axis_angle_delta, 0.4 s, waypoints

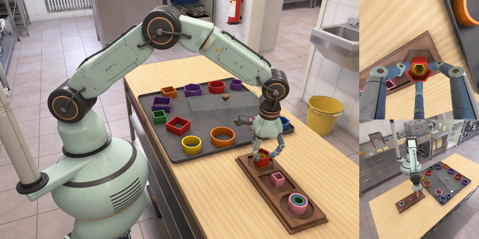R -507 -375 64, 0 0 -100, 5 -100 0, 45, tips 0 -30 146, 26 15 146, -27 15 146. Base. Camera -838 340 705, 58 -59 -56, -72 -70 -1

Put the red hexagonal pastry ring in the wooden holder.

position: 0.0 0.0 -1.4; rotation: 0.29 -0.90 0.33 0.3; gripper: 4.7; thumb: 0.0 -0.2 0.0; index: 0.2 0.2 0.0; middle: -0.2 0.1 0.0
base: 0.0 0.1 -0.1
